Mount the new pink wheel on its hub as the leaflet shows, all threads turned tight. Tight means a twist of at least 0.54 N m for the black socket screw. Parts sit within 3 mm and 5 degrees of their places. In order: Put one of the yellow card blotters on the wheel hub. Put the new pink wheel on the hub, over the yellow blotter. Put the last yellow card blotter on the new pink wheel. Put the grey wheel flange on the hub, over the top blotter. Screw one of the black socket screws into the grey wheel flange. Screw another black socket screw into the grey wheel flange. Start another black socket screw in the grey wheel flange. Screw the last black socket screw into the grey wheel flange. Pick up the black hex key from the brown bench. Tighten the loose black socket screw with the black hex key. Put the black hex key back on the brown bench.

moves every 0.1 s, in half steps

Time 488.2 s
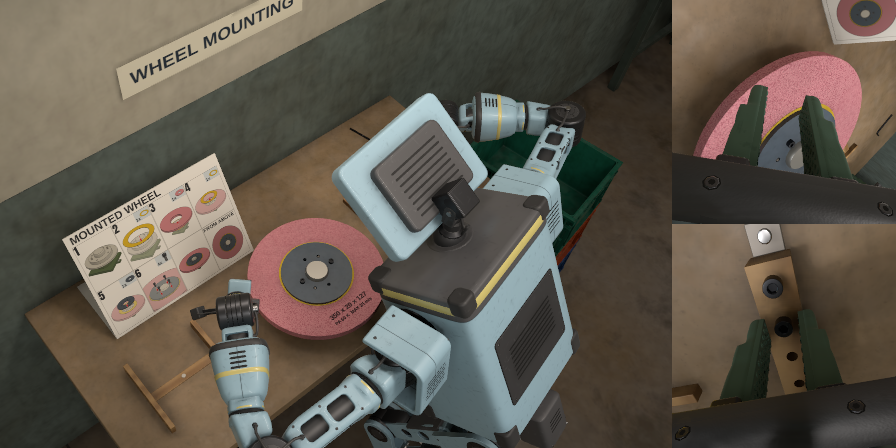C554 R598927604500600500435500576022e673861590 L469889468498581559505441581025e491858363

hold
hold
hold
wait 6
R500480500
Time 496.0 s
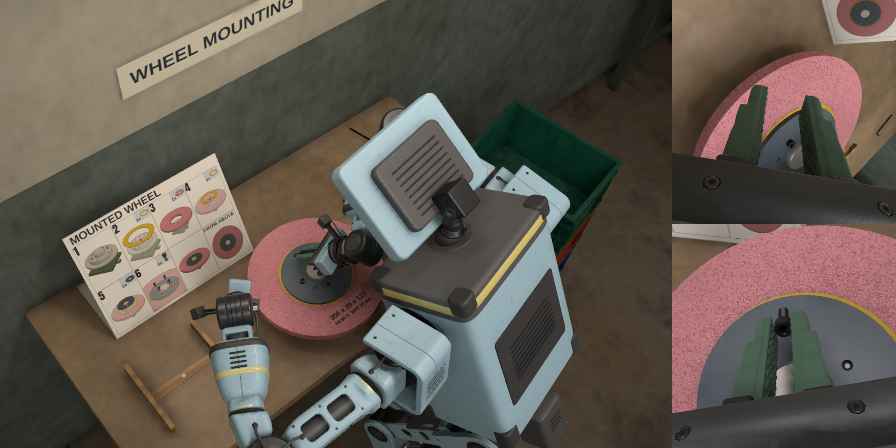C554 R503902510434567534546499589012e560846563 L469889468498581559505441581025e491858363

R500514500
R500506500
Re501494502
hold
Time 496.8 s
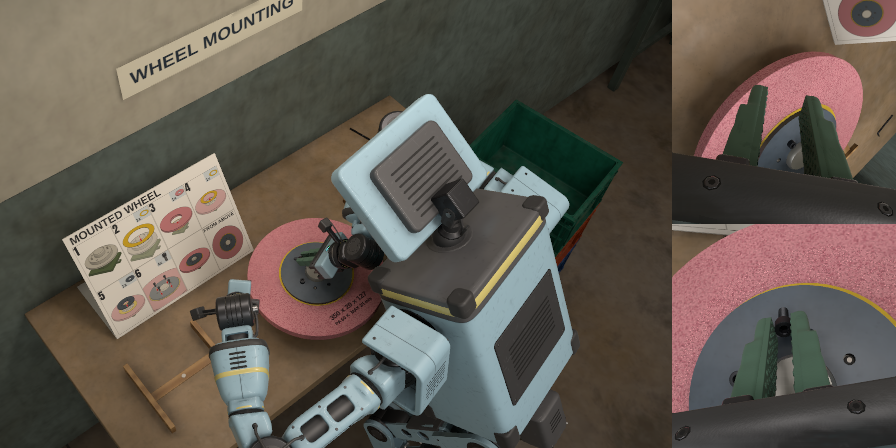C554 R504905510435568534546500589012e559848563 L469889468498581559505441581025e490859363

R503498497493500485500
R503504497488500476500
R503504497485500471500
R503502497483500468500
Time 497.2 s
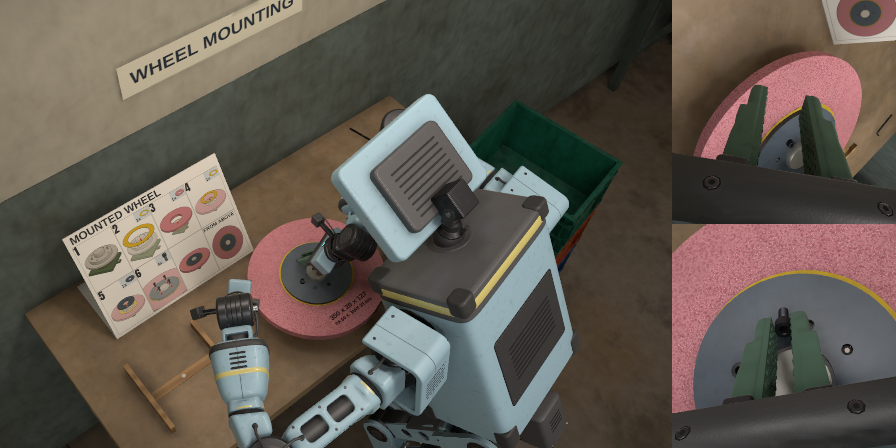C554 R505905509447580528547500589012e561848565 L469889468498581559505441581025e491859363

R503500497483500468500
R502500499483500468500
R500502500483500468500
R500502500483500468500
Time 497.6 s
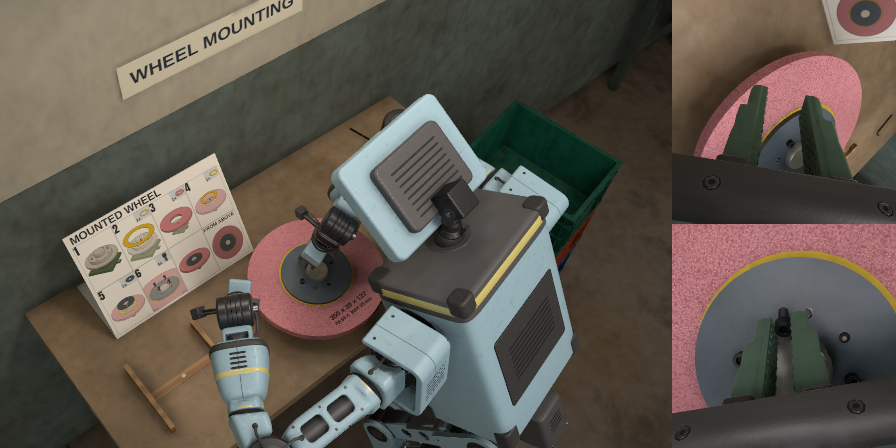C554 R505905509469594516547500588012e561851566 L469889468498581559505441581025e491859363

R502500499483500468500
R503498497483500468500
R503498500484500469500
R500498500488498476500
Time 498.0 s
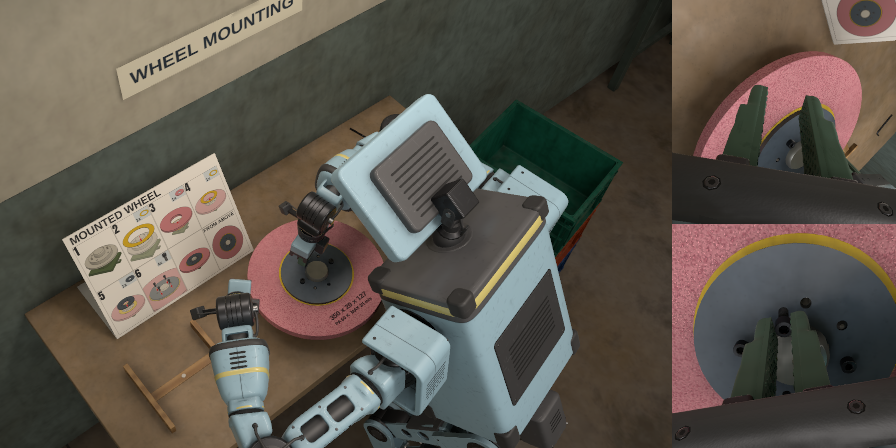C554 R506905509490599505547501588012e560854565 L469889468498581559505441581025e490859363

R500500500491500484500
hold
R502500499500500497500
hold
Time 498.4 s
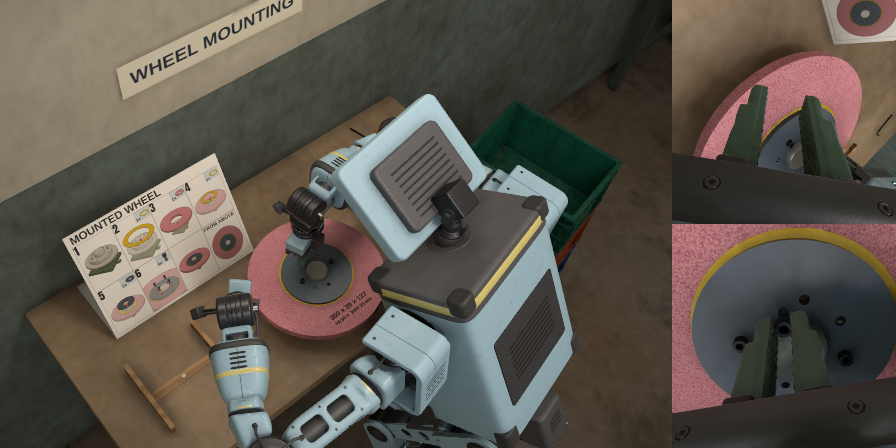C554 R506905509500600499546500589012e559855564 L469889468498581559505441581025e490859363

R500500500500500500500
hold
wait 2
R503500500
R504500499
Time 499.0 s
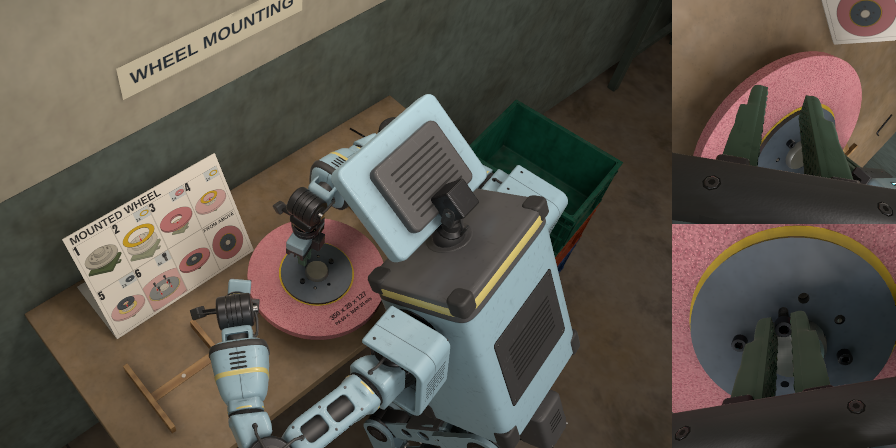C554 R506905509500600499546500589012e559855564 L469889468498581559505441581025e491859363

hold
hold
hold
R497494503
R494486502
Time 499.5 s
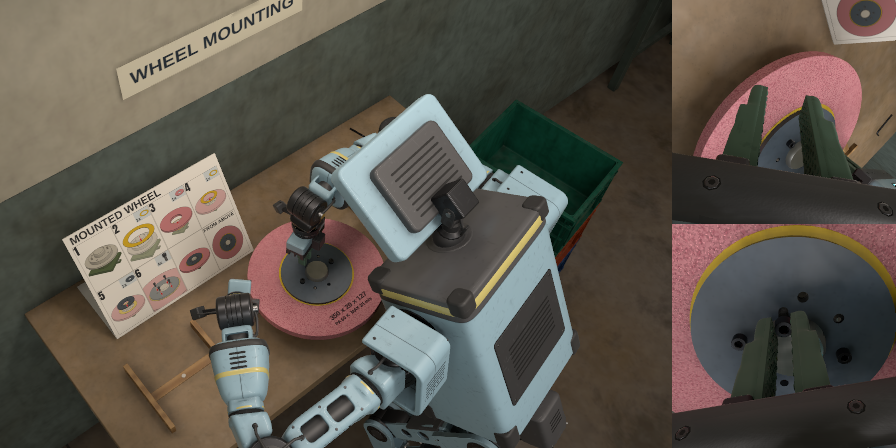C554 R506904509500600499546500589012e559855564 L469889468498581559505441581025e491859363

R494476502
R499472498503502500500
R512478490503510500500
R526488478500518500500
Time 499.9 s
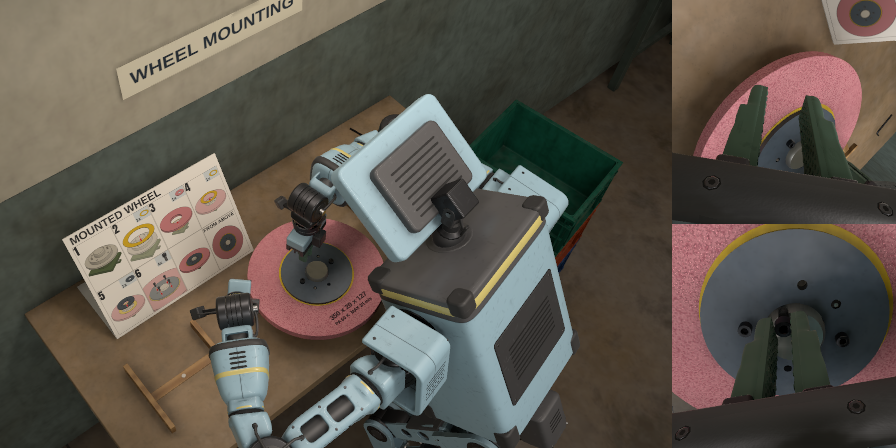C554 R507899507500600501551499586012e559852563 L469889468498581559505441581025e491859363

R536498471500524500500e504492505
R541500468500526500500e503492503
R541502465499528498500e499490496
R539500466499528498500e498492494
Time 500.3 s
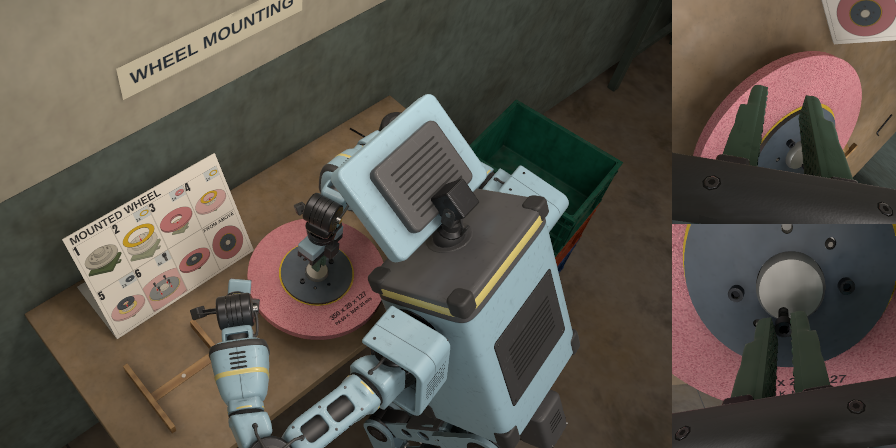C554 R516899500500600500567500574012e559850563 L469889468498581559505441581025e490859363

R538502467500526500500e496494493
R535510473500522500500e496506495
R520516483500512500500e497506497
R506526495
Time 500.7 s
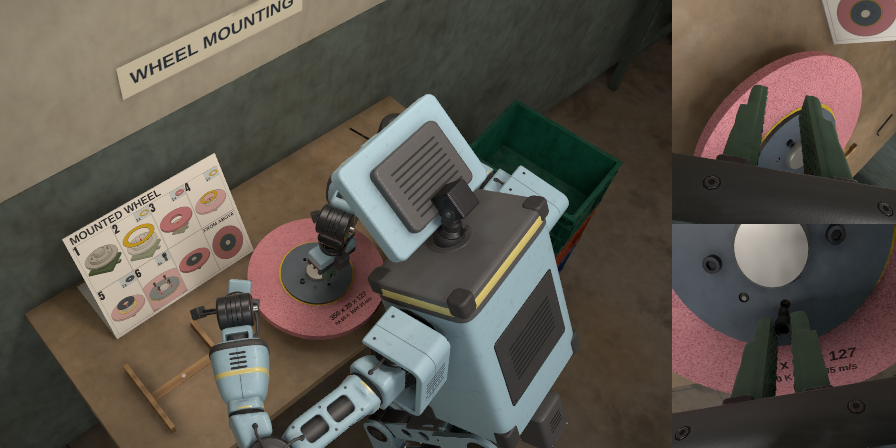C554 R521902495500600500576500565012e559850562 L469889468498581559505441581025e490859363

R500518500
R500506500500500500500
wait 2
R501502502
R503506500
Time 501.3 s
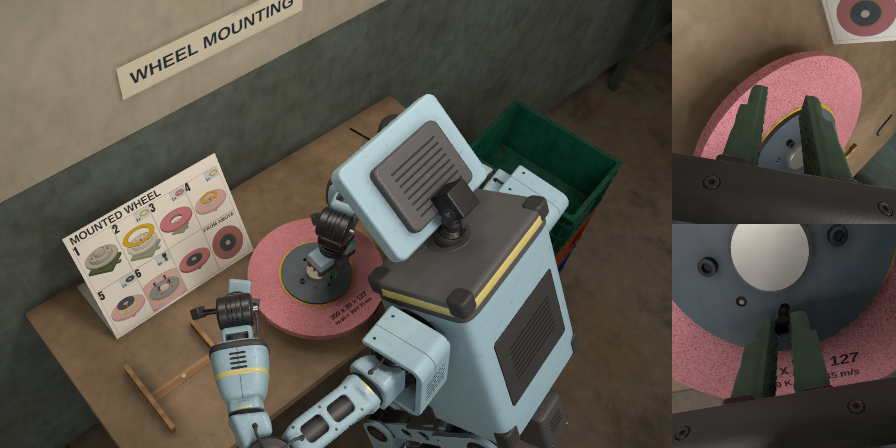C554 R522904496500600501576500565012e559851562 L469889468498581559505441581025e491859363

R503508497
R503508497
R502508499
R498506501
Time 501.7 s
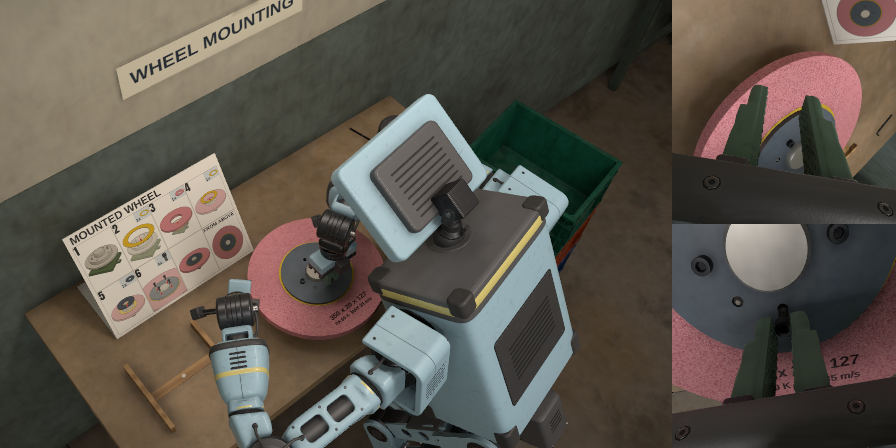C554 R522905495500600501576500565012e559852562 L469889468498581559505441581025e491859363

R498506501
R500506500
R500506500
R498506501
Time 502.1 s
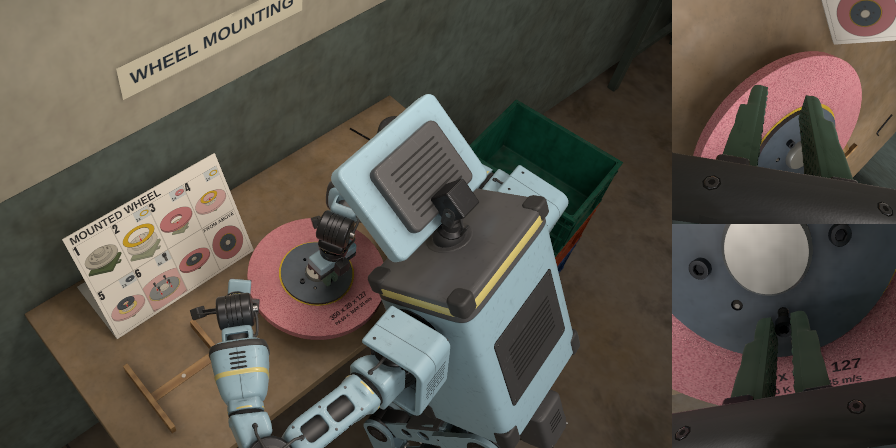C554 R522907495500600500576500565012e559853562 L469889468498581559505441581025e491859363

R500506503
R500506503
R498506501
R498508501
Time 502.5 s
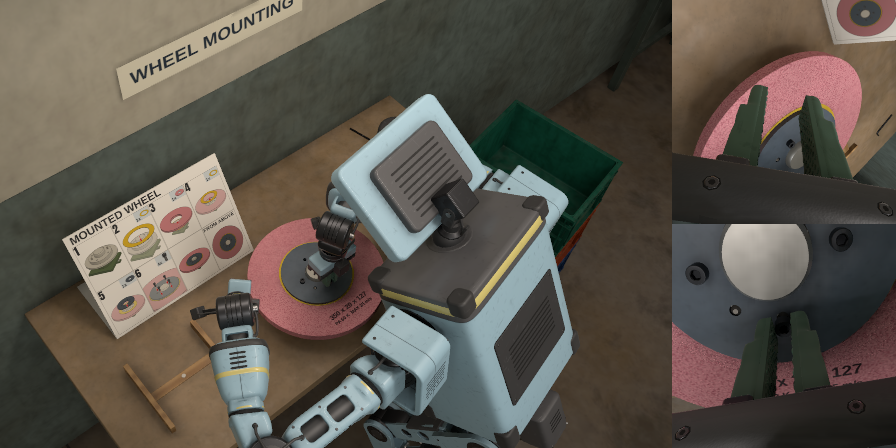C554 R522908496500600501576500565012e559854563 L469889468498581559505441581025e491859363

R500510500
R500510500
R500500500
hold
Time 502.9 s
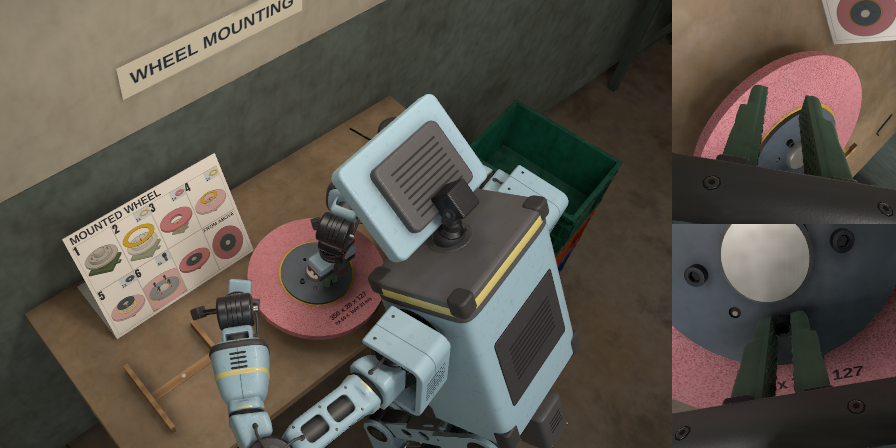C554 R522909496500600501576500565012e559854563 L469889468498581559505441581025e491859363

hold
hold
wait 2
R500506500500500500510
R500510500500500500503
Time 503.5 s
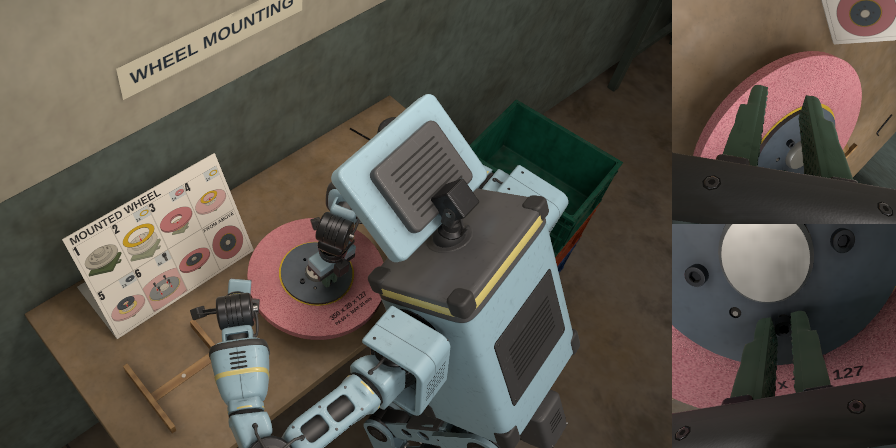C554 R522909496500600501576500565020e559854563 L469889468498581559505441581025e490859363

R496512495
R494508490
R503502482
R513500475
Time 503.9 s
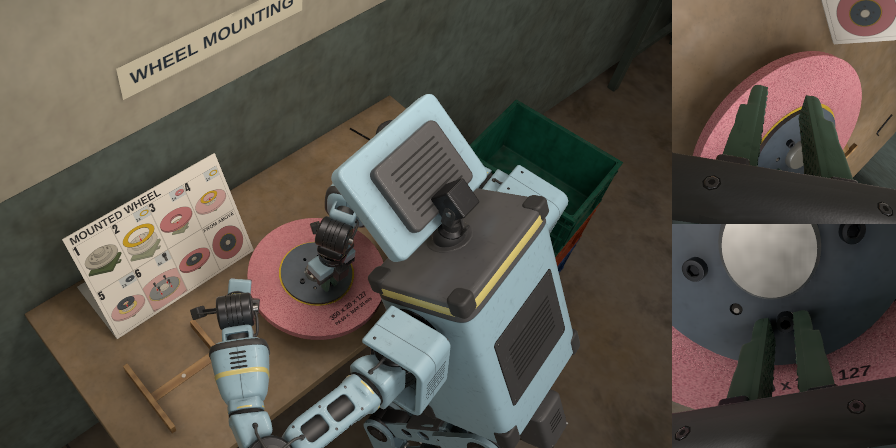C554 R522910494500600501576499565016e558855561 L469889468498581559505441581025e490859363

R522500489
R522500510
R499500533
R475500538
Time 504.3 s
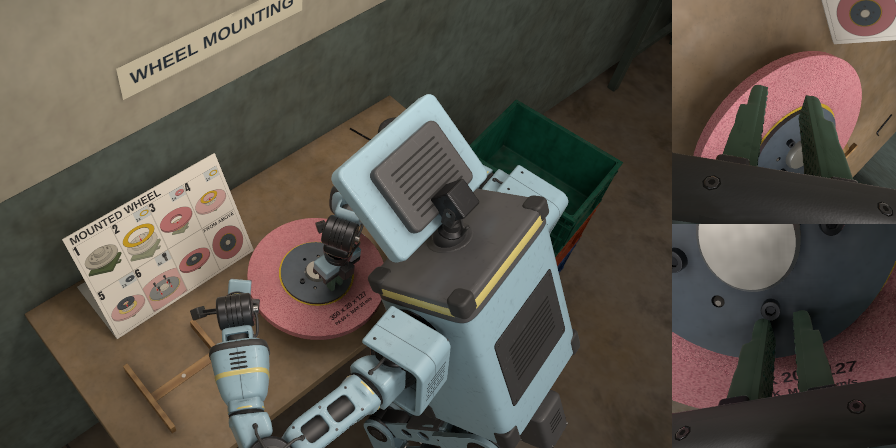C554 R525910495500600499575500566016e559855563 L470889468498581559505441581025e491859363

R463502524
R466508506
R496504471
R521500460
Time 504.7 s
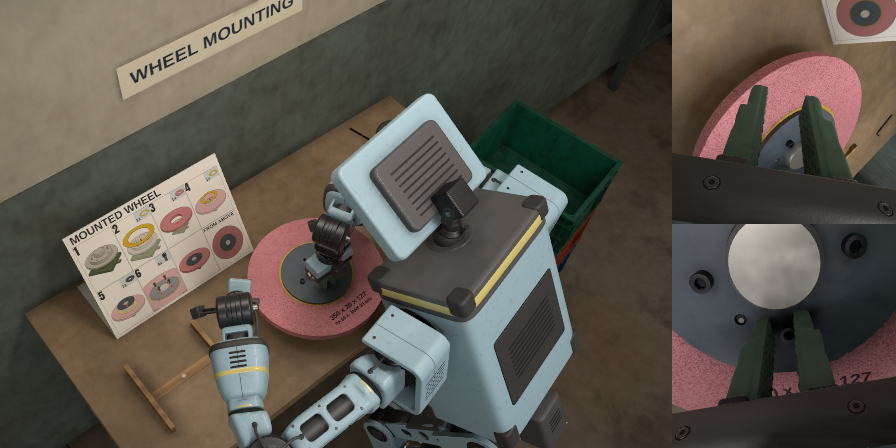C554 R521910494500600501576499565016e558856562 L469889469498581559505441581025e490859363

R531500478
R526502506
R502502533
R477500538
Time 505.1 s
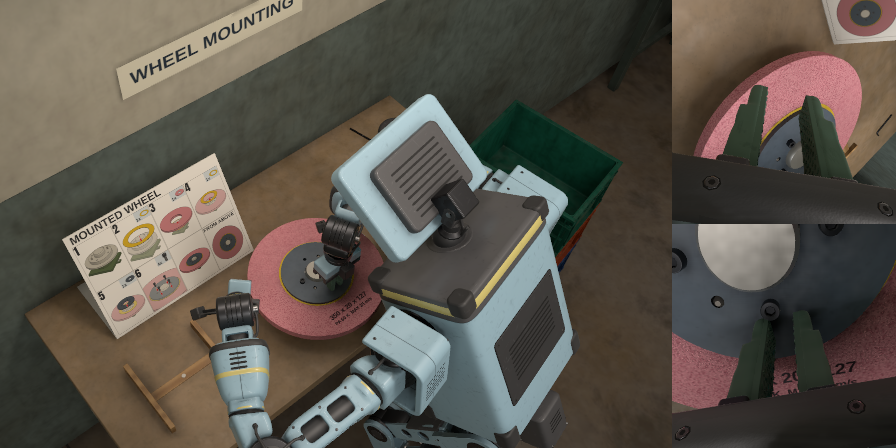C554 R525910495500600499575500566016e559855564 L470889468498581559505441581025e491859363

R461502523
R457508508
R489506481
R524500463
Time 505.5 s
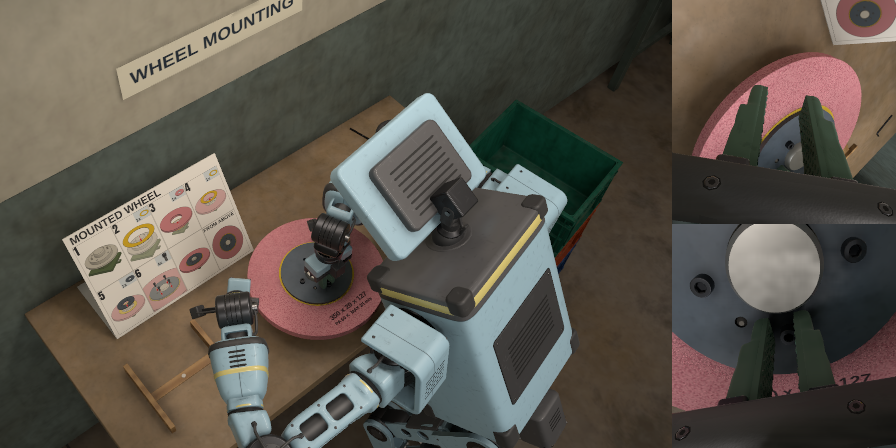C554 R521910495500600501576499565016e558856562 L469889469498581559505441581025e490859363

R533500474
R527500503
R500500534
R476500539
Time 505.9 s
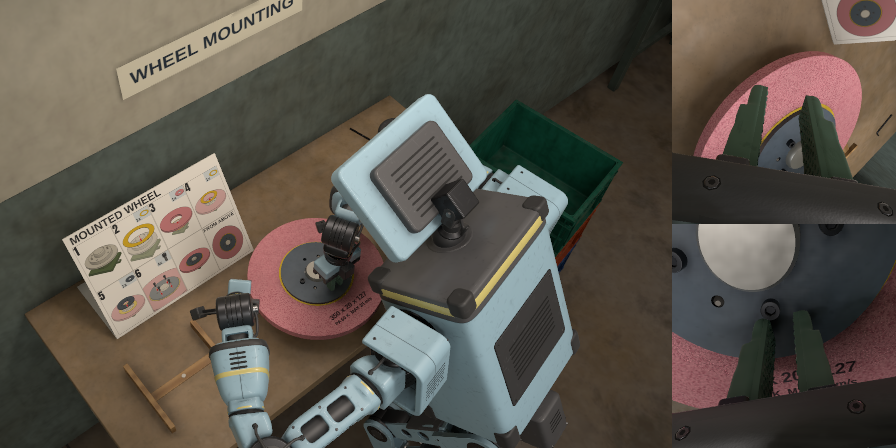C554 R525910495500600499575501566016e559856564 L469889468498581559505441581025e491859363

R463502524
R464508507
R495504473
R523500462
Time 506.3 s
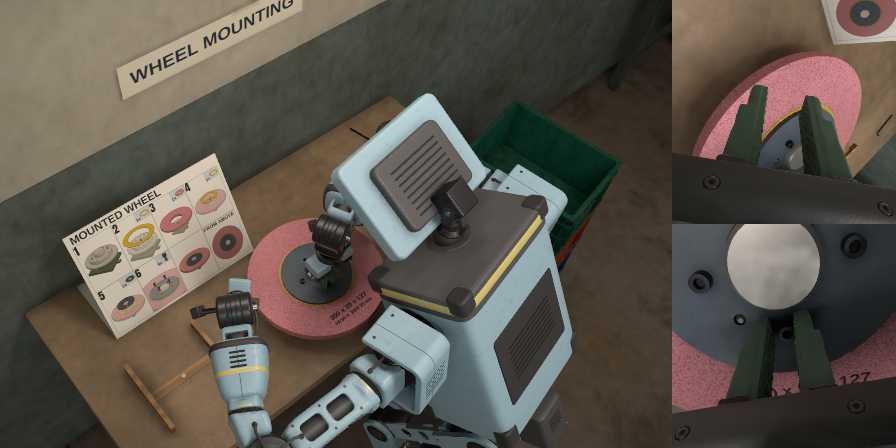C554 R520910496501600500576499565016e558856562 L469889469498581559505441581025e490859363

R531500478
R524500506
R501500531
R477500538
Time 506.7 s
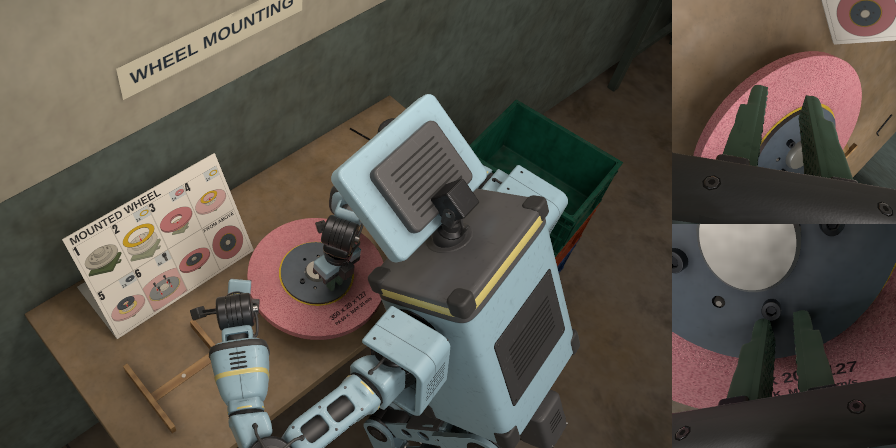C554 R525910495500600499575501566016e559856563 L469889468498581559505441581025e491859363

R463502524
R466508506
R496502471
R523500462
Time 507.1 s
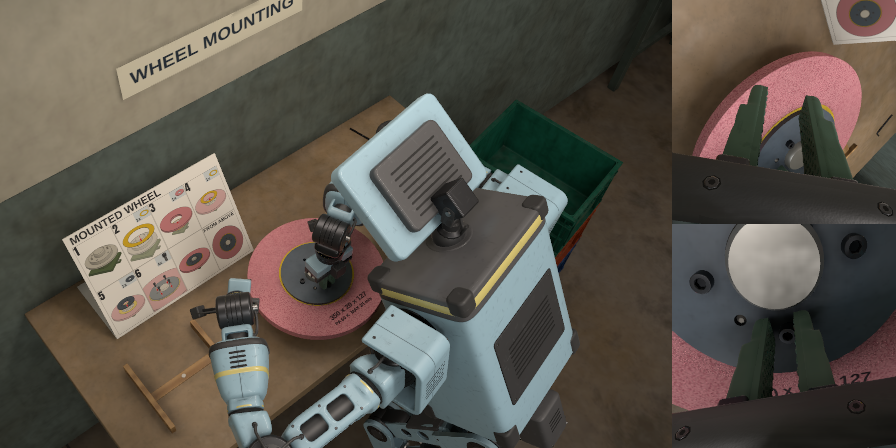C554 R521910494500600501576499565016e558856562 L469889469498581559505441581025e490859363

R533502477
R525502507
R500500534
R477500538
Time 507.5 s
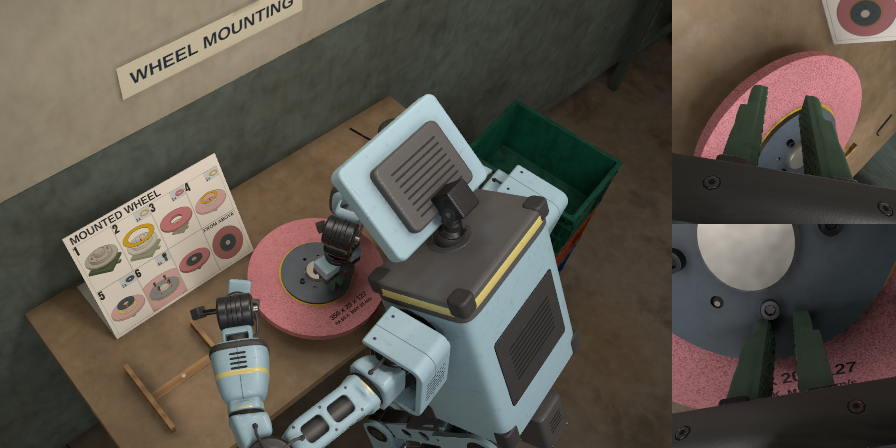C554 R525910495500600499575500566016e559856564 L470889468498581559505441581025e491859363

R461502523
R455504509
R492504478e486492478
R523500462e490488482
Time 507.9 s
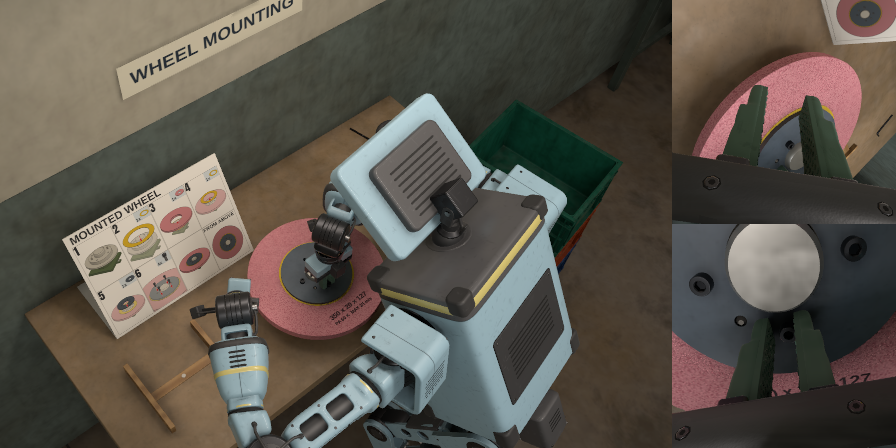C554 R521910495500600501576499565016e558856562 L469889469498581559505441581025e490859363

R533500474e500496500
R527502503
R500502534
R476498539
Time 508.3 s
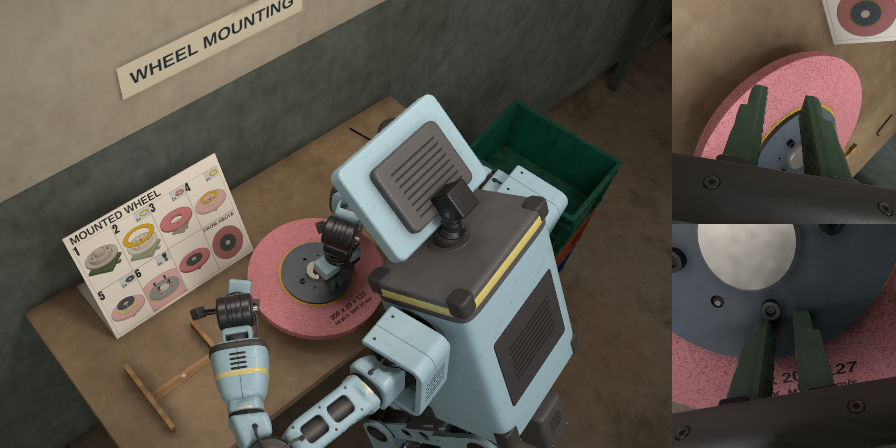C554 R525910495500600499575500566016e559855563 L469889468498581559505441581025e490859363

R463500524
R458506510
R493504474
R523500462
